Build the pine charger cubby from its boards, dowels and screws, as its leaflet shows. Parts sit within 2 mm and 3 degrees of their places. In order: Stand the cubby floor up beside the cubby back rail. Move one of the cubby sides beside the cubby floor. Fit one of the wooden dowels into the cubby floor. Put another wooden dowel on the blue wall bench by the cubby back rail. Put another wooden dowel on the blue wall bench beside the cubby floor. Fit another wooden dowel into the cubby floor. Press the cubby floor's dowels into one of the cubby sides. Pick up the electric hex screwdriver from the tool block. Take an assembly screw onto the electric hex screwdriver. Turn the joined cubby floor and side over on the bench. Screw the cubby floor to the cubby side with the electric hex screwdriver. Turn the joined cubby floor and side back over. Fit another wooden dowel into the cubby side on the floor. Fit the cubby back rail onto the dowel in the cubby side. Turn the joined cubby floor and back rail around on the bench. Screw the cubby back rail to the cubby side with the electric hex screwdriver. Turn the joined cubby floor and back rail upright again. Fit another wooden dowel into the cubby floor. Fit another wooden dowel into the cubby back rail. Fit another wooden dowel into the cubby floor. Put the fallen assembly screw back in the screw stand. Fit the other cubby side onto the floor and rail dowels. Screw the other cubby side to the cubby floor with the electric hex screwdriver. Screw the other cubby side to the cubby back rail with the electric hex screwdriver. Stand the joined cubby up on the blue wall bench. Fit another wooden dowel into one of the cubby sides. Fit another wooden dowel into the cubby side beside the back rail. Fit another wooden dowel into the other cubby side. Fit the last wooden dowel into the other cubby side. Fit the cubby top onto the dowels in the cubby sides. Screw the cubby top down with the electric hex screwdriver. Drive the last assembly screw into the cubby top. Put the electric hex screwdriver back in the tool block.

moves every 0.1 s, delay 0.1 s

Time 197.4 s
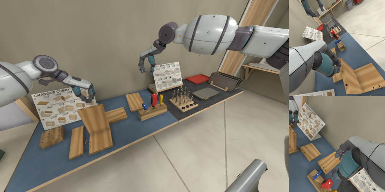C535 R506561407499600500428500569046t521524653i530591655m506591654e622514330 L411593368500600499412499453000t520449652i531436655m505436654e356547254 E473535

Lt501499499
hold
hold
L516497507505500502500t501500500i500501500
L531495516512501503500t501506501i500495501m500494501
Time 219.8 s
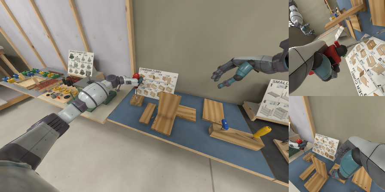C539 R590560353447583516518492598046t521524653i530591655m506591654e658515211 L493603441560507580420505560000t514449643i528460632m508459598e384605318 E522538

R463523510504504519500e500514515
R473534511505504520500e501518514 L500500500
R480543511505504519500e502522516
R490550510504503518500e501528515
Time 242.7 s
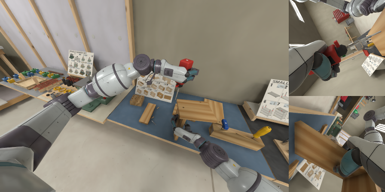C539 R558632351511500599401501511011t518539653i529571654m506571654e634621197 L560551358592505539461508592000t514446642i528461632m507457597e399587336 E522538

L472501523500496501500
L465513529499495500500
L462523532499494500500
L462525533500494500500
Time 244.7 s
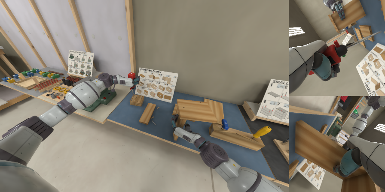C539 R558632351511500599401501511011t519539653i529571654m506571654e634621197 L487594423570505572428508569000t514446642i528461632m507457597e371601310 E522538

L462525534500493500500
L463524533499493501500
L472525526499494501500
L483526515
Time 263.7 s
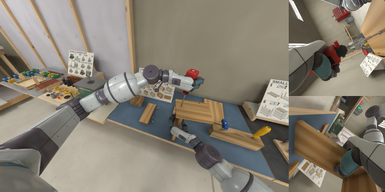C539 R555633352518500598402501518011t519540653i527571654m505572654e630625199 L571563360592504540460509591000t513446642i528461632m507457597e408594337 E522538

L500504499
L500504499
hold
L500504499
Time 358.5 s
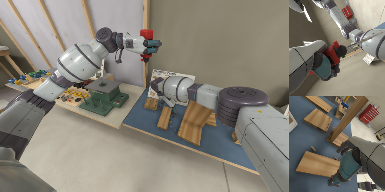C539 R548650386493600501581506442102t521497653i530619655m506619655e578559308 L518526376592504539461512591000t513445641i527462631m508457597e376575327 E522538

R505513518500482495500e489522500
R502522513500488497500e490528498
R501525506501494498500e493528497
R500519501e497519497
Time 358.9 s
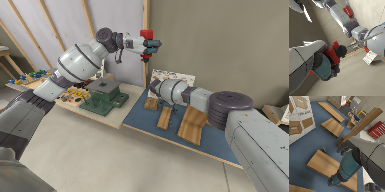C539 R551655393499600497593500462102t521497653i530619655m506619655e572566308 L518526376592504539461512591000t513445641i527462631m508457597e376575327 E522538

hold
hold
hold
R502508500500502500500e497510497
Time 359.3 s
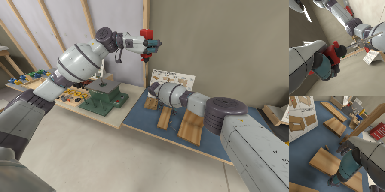C539 R551660394500600498593499464102t521497653i530619655m506619655e571571307 L518525376592504539461512591000t513445641i527462631m508457597e376575327 E522538

R504515501500503501500e495519496
R504520500
R502518501501501500500
R500511500
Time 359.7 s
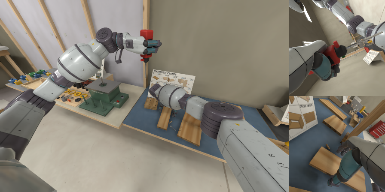C539 R552665394499600498592500461102t521497653i530619655m506619655e570576306 L518526376592504539461512591000t513445641i527462631m508457597e376575327 E522538

hold
hold
hold
R500505500t500501500m500497501
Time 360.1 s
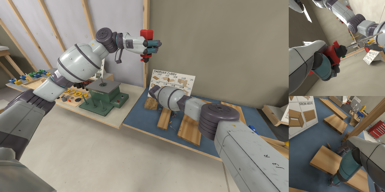C539 R552667394501600498592499461102t521497653i530619655m506620654e568578307 L518526376592504539461512591000t513445641i527462631m508457597e376576328 E522538

R500506500t500505500i500496500m500494501
Rt500508500i500493500m500491501
Rt500510500i500490500m500487501
R499506500t500512500i500490500
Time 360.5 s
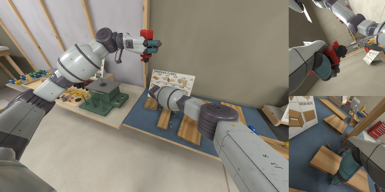C539 R553667394501600498592498461096t522500653i530615655m506619654e568578307 L518526376592504539461512591000t513445641i527462631m508457597e376576328 E522538

Rt500511500i500490500m500487501
Rt500499500i500497499m500488500
Ri500496500m500489500
Rt500510500i500495500m500498500
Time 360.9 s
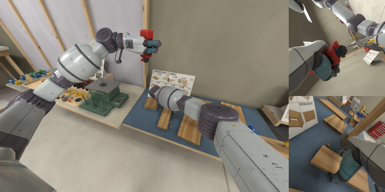C539 R553667394501600498592498461082t521507653i529606655m506613654e568578307 L518526376592504539461512591000t513445641i527462631m508457597e376576328 E522538

Rt501522499i500488500m500498500
Rt502531498i500482499m500495500
Rt502527498i500480499m500493500
Rt502528496i500475497m500490499
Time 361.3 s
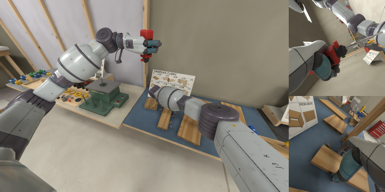C539 R552667394501600499592499461075t521512653i530607655m506608654e568578307 L518526376592504539461512591000t513445641i527462631m508457597e376576328 E522538

hold
hold
Rt502527497i500479498m500492499
Rt502524498i500481499m500494500
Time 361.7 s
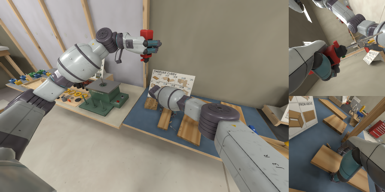C539 R553667394501600499592499461074t521512653i530606654m506606654e568578307 L518525376592504539461512591000t513445641i527462631m508457597e376576328 E522538

Rt501521498i500483499m500495500
R499505500t501518499i500485499m500496500
R499498500t501517499
R499490500t501516499i500486499
R500483500i500484499
R501480500t502518499
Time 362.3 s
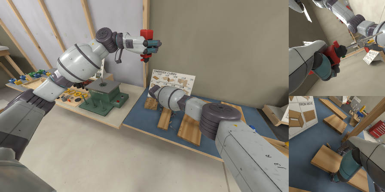C539 R552666393500600499592499461075t521511653i530606654m506607654e570577306 L518526376592504539461512591000t513445641i527462631m508457597e376575327 E522538

R500486499
hold
hold
hold
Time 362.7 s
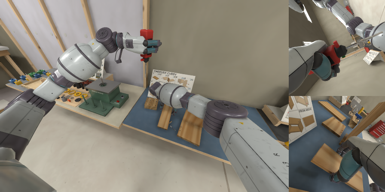C539 R552660394500600499592500461075t521511653i530605654m506606654e572574307 L518525376592504539461512591000t513445641i527462631m508457597e376575328 E522538

Rt501513500i499488500m500497500
Rt500505500i500496500m500499500
Rt500499500i500501500m500501500
hold
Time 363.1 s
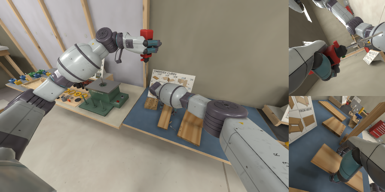C539 R552660394500600499592500461076t521510653i530605654m506606654e572574306 L518525376592504539461512591000t513445641i527462631m508457597e376575327 E522538

Ri500501500m500501500
Rt500499500i500501500m500502500
Rt500497500i500503500m500504500
Rt500494500i500506500m500507500
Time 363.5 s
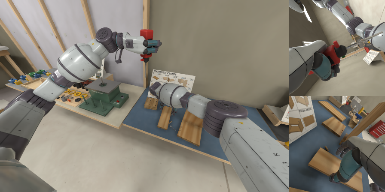C539 R552660394500600499592500461078t521509653i530607654m506608654e572574306 L518526376592504539461512591000t513445641i527462631m508457597e376575327 E522538

Rt500491500i500509500m500509500
Rt500490500i500510500m500510500
Rm500506500
Rm500502500
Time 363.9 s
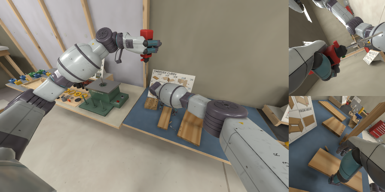C539 R552660394500600499592500461097t521500653i530616654m506617655e572574307 L518526376592504539461512591000t513445641i527462631m508457597e376575327 E522538

hold
Ri499500500
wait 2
R501508501
R502515501500499500500
R502520501
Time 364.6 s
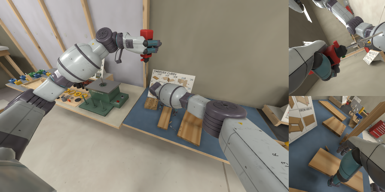C539 R552662394499600499592500461103t521496653i529620654m506620655e571574307 L518526376592504539461512591000t513445641i527462631m508457597e376575327 E522538

R501517500
R500511500
hold
hold
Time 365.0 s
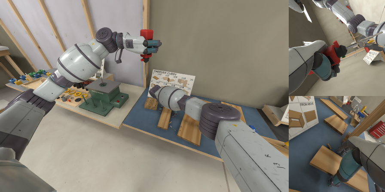C539 R553667394500600498592499462103t521496653i529619654m506620654e569577307 L518525376592504539461512591000t513445641i527462631m508457597e376576328 E522538

hold
R500505500t500502500i500498500m500497501
R500506500t500505500i500494500m500494501
Rt500508500i500491500m500490501
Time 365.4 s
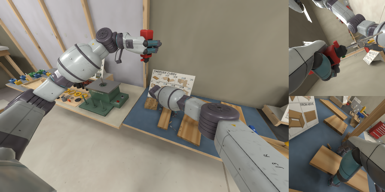C539 R553667394501600498592498462101t521497653i529618654m506619654e568577307 L518526376592504539461512591000t513445641i527462631m508457597e376576327 E522538

Rt500510500i500489500m500487501
Rt500512500i500489500
Rt500512500i500494500m500487500
Rt500499500i500495500m500488500
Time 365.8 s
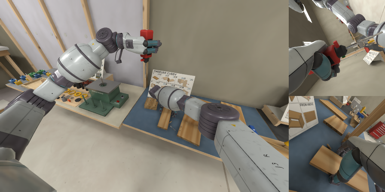C539 R553667394501600498592498462084t521506653i529607654m506613654e568577307 L518526376592504539461512591000t513445641i527462631m508457597e376576328 E522538

Rt501509500i500494500m500498500
Rt501519500i500486500m500499500
Rt502529498i500481499m500497500
hold
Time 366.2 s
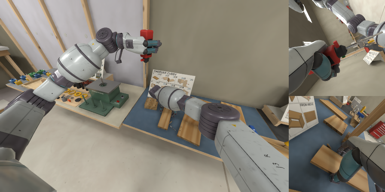C539 R553667395501600499592499462076t521510653i529607654m506607654e569577307 L518525376592504539461512591000t513445641i527462631m508457597e376576328 E522538

Rt502528497i500476498m500490499
Ri500475498
Ri500476498
Rt502526497i500478498
Rt502526497m500492499
Rt501525497i500479498m500493499
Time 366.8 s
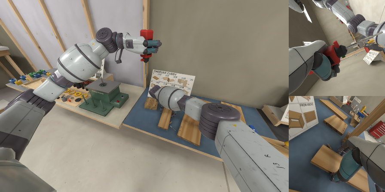C539 R553667394501600499592499462074t521511653i529606654m506606654e569577307 L518525376592504539461512591000t513445641i527462631m508457597e376576328 E522538

Rt501524498i500480499
R499506500t501523498
R499499500i500481499m500494500
R499491500t501522498
R499483500
R500479500t502522498
R500486499
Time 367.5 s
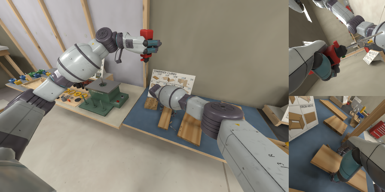C539 R553664394500600499592500462074t521511653i530605654m506606655e571575306 L518525376592504539461512591000t513445641i527462631m508457597e376575327 E522538

R501494499
hold
hold
E498500
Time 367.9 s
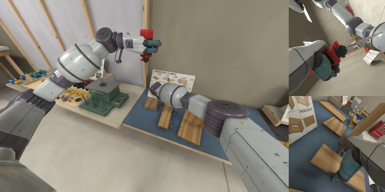C539 R553660394500600499592500462074t521511653i530605655m506606655e572573307 L518525376592504539461512591000t513445641i527462631m508457597e376575327 E522538

E481502
E451504
E417508
E395510
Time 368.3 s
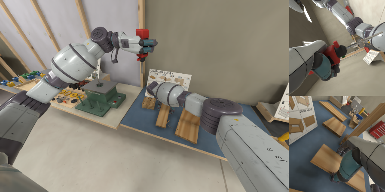C539 R543660397500600499595500468074t521511653i530605655m506606655e567573311 L509525377589504545455512589000t513445641i527462631m508457597e370575320 E518538

E392510
E411508
hold
hold
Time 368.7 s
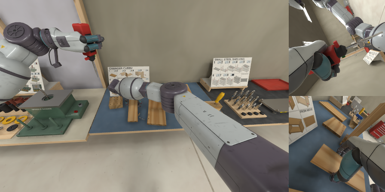C541 R470659401500600499600500509074t521511653i530605655m506606655e527572332 L447525368563504577423512563000t513445641i527462631m508457597e344574259 E494541

hold
hold
hold
hold
hold
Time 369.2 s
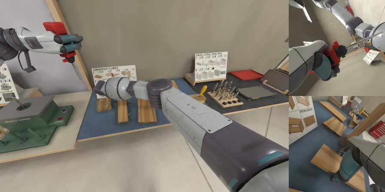C542 R454659397500600499598500518074t521511653i530605655m506606655e518572334 L434524363556504583417512555000t513445641i527462631m508457597e341574245 E489541

R505483491502498502500
R511468481504495505500
R517463472506492509500e567485518
R520471466506491510500
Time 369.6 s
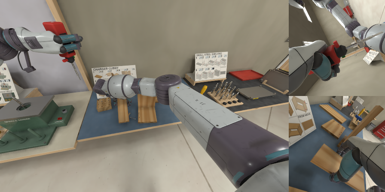C542 R456651393496600504597503523074t521511653i530605655m506606655e527569338 L434524363556504583417512555000t513445641i527462631m508457597e342574245 E489541

R522473463507490511500e566481511
R523471460508490512500t502521498e565471509
R524471457508489512500e564475504
R524470457507489512500e562484498
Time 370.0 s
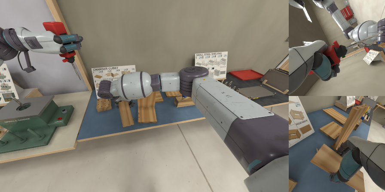C542 R463639378479597515591514538075t521510653i530605655m506606655e554561342 L434524363556504583417512555000t513445641i527462631m508457597e341574245 E489541

R525471458507488513500i499483499e560488494
R525471458508488513500m500495499
R524472458508488513500
R523471460508489512500
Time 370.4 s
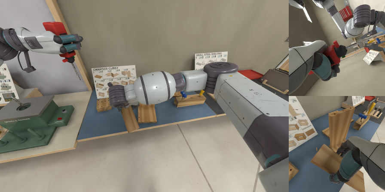C542 R472627361459588522580523555075t521510653i529605655m506605655e578555340 L434524363556504583417512555000t513445641i527462631m508457597e341574245 E489541

R522475466509489512500
R521479473509488513500
R519484483509488513500
R517487492509488513500
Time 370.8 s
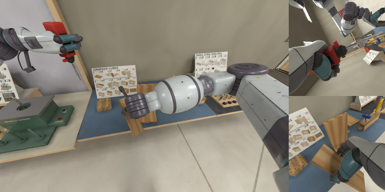C542 R479617349441576525565527571075t521510653i529605655m506606654e600554334 L434524363556504583417512555000t513445641i527462631m508457597e341574245 E489541

R514491500509488513500
R513493507509489514500e551514466
R510496508507491511500
R507498505504494507500
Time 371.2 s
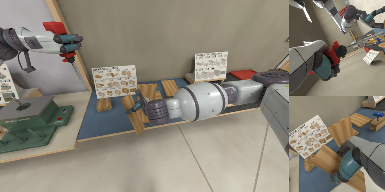C542 R484613349425562524548527583075t521510653i529605655m506606654e620557323 L434524363556504583417512555000t513445641i527462631m508457597e341574245 E489541

R502499503503497504500
R501500503
R500500503501499502500
R500499502501498503500e508515491
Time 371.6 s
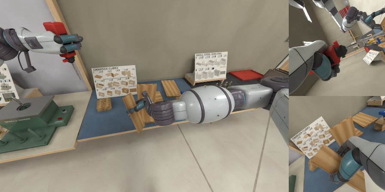C542 R485613351421557522543526586075t521510653i529605655m506606654e627559317 L434524363556504583417512555000t513445641i527462631m508457597e341574245 E489541

R500499501501498503500e510528486
R502500502501498503500e510533483
R503498504502498502500e510531482
R501500502502498502500e507538481
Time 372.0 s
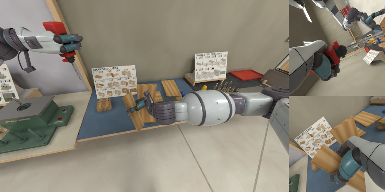C542 R485612352418554521540526588075t521510653i529605655m506606654e630568313 L434524363556504583417512555000t513445641i527462631m508457597e341574245 E489541

R497497500502498503500e504545479
R498498501502498503500e502550475
R503498504502499503500e503549471
R508500506503499503500e503548467
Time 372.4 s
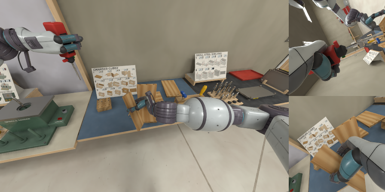C542 R485612352417552519536525590075t521510653i529605655m506606654e632585304 L434524363556504583417512555000t513445641i527462631m508457597e341574245 E489541

R508501507504498505500e503547464
R506501509504497506500e504537467
R505500510505497506500e505523474
R505499510505496506500e507513479
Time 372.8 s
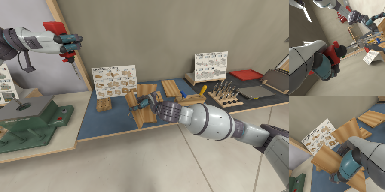C542 R487612355413546518531523592074t521510653i529605655m506606654e633602291 L434524363556504583417512555000t513445641i527462631m508457597e341574245 E489541

R505501512506494508500e508513476
R507502518508492511500e508516473
R509502522510490513500e506517472
R510503524510489513500e503516477
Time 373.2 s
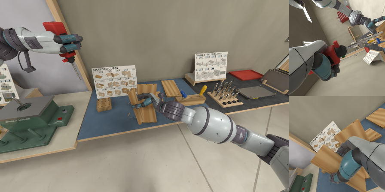C542 R489612361407535512519517597075t521510653i529605655m505605654e636607282 L434524363556504583417512555000t513445641i527462631m508457597e341574245 E489541

R510501525510489514500e501510486
R509503525510489514500e501501498
R507510520508492512500e500497504
R505518514505495508500e498499504
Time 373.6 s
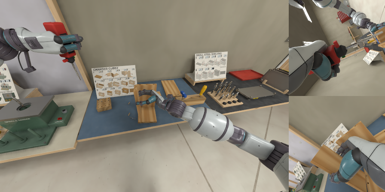C542 R492613370401517500500505600074t521510653i529605655m505605654e637610277 L434524363556504583417512555000t513445641i527462631m508457597e341574245 E489541

R503519506
R501510502501499501500
hold
hold
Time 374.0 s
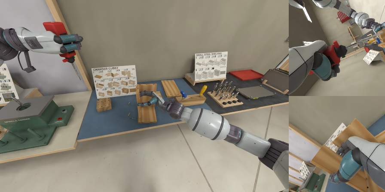C542 R494619373401512496497501600074t521510653i529605655m505605654e637609278 L434524363556504583417512555000t513445641i527462631m508457597e341574245 E489541

R500500500500501500500
hold
R499500500500501501500
R498502502500503502500
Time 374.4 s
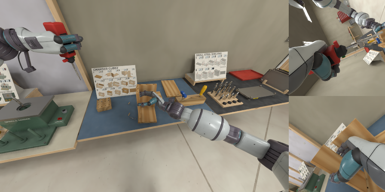C542 R494619373401512497497501600074t521510653i529605655m505605654e636610278 L434524363556504583417512555000t513445641i527462631m508457597e341574245 E489541

R499507503500505503500
R501506503500504502500
hold
hold
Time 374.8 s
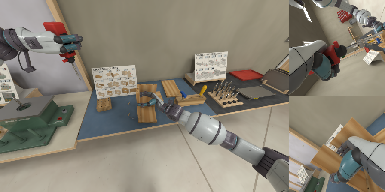C542 R493620374400509502502501600075t521510653i529605655m505605654e632618273 L434524363556504583417512555000t513445641i527462631m508457597e341574245 E489541

hold
R499503498501499501500
R499506497501498501500
R500507498
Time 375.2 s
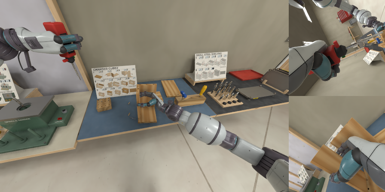C542 R493621374400509501501500600075t521510653i529605655m505605654e632619273 L434524363556504583417512555000t513445641i527462631m508457597e341574245 E489541

R500505499500499501500
R500506499
R500506500
hold
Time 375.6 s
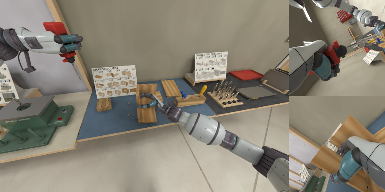C542 R493624373400508500500500600075t521510653i529605655m506605654e632618274 L434524363556504583417512555000t513445641i527462631m508457597e341574245 E489541

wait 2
R501501500t503525498i500481498m500494499
Rt504539494i500472496m501489498
R501500500t504543492i499470495m501488498
R500501500t504544492i499469495m500487498
R500503500
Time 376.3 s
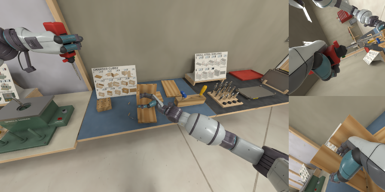C542 R493624373400508500500500600074t522511653i530604655m507605654e632618274 L434524363556504583417512555000t513445641i527462631m508457597e341574245 E489541

R500506500
R501508500
R501510500
R500511500
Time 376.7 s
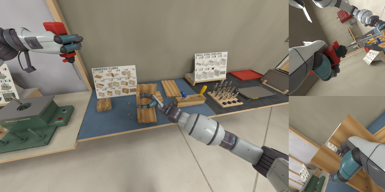C542 R493625374400507500500499600073t523511653i530604655m507605654e632618274 L434524363556504583417512555000t513445641i527462631m508457597e341574245 E489541

R500511500
hold
R501508500
R501505500
R501501500t500544491i498468495
